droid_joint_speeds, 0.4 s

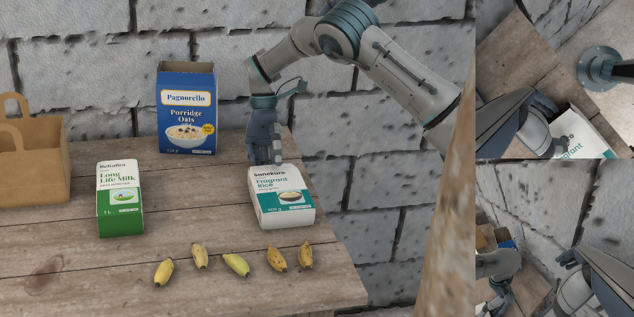R joints 146 43 58 118 79 62 -93, 510 -19 1078, 7 52 -85, 95 -29 -10, 93, tips 15 -10 122, 21 103 119, 4 105 123, -13 105 119, -28 101 98. L joints 123 7 21 79 -9 -87 14, 485 189 841, -67 55 -50, -38 31 87, 46, tips 15 -17 122, 21 -78 123, 4 -78 123, -13 -79 119, -27 -79 107. Torso joints 737. Camera -169 1142 1646, 52 -64 -56, -77 -64 2

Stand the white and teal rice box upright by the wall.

[0.00, 0.00, 0.00, 0.00, 0.00, 0.00, 0.00, 0.00, 0.000, 0.000, 0.000, 0.000, 0.000, 0.000, 0.000, 0.000, 0.000, 0.000, 0.000, 0.000, 0.000, 0.000, 0.000, 0.13, 0.08, -0.05, 0.23, -0.08, 0.11, -0.02, 0.51, 0.000, 0.000, 0.000, 0.000, 0.000, 0.000, 0.000, 0.000, 0.000, 0.000, 0.000, 0.000, 0.000, 0.000, 0.000, 0.000]
